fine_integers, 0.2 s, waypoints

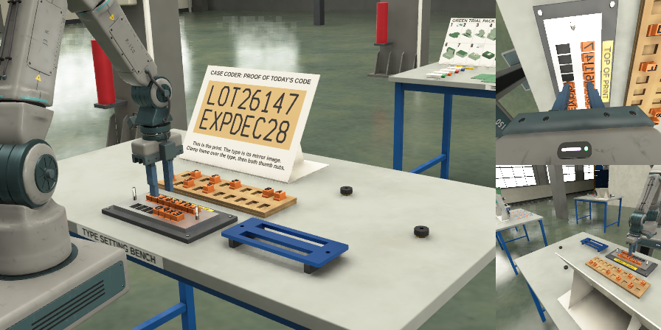R 446 5 73, 1 -1 -100, 98 -21 1, 33. Base. Camera -609 -857 535, 82 49 -29, 50 -86 -5
44589,524,7310,24333,19720,38,3269,0,0,0

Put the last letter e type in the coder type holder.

49431,2100,7500,24344,19734,-2,3269,-2,2,0
